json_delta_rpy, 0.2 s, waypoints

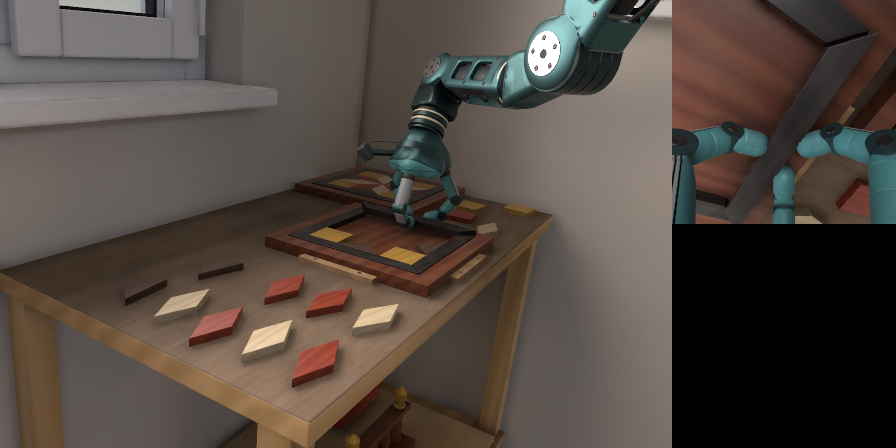R 488 7 17, 7 -9 -99, 48 -87 11, 28, tips 0 -24 136, 18 11 136, -19 11 136. Base. Camera -275 598 308, 83 -47 -30, -47 -88 8

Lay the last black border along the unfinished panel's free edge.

{"arm": {"position": {"x": -1.8, "y": 0.9, "z": -2.0}, "grip": 0.09, "thumb": {"thumb_x": 0.0, "thumb_y": 4.4, "thumb_z": -2.2}, "index": {"index_x": -0.7, "index_y": -3.8, "index_z": -1.4}, "middle": {"middle_x": 0.8, "middle_y": -3.9, "middle_z": -1.0}}}
